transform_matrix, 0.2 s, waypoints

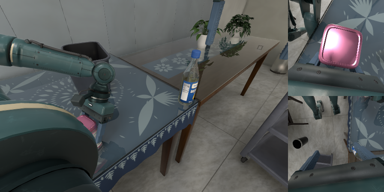R 408 82 346, 0 0 -100, 0 100 0, 110. L 198 377 48, -47 -5 -88, -10 100 0, 68. Camera 96 56 416, 61 52 -60, 65 -76 0
right matrix: -1.000 0.000 0.000 0.408 0.000 1.000 0.000 0.082 0.000 0.000 -1.000 0.346; gripper: 0.110
left matrix: -0.878 -0.097 -0.469 0.198 -0.085 0.995 -0.047 0.377 0.471 -0.001 -0.882 0.048; gripper: 0.068

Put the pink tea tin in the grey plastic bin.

left matrix: -0.878 -0.096 -0.469 0.198 -0.084 0.995 -0.047 0.377 0.471 -0.001 -0.882 0.052; gripper: 0.058
